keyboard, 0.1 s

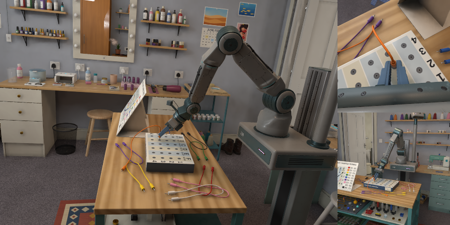R 12 504 1274, -60 78 19, 31 1 95, 11. Base. Camera 1393, 3 29 96, 100 -9 0

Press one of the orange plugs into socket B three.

> f3 x11
